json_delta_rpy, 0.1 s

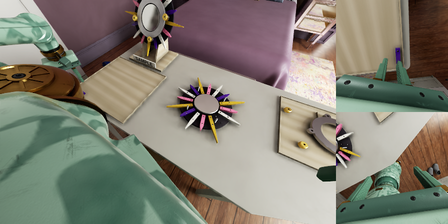R 383 -155 256, 0 0 -100, 0 -100 0, 110. L 164 652 67, -1 -1 -100, -100 9 0, 24. Base. Head 48 57. Camera 191 52 456, 36 40 -84, 74 -67 0

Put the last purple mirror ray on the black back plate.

{"left": {"position": {"x": -6.5, "y": 5.6, "z": -1.8}, "rotation": {"roll": 0.0, "pitch": 0.1, "yaw": 4.3}}}
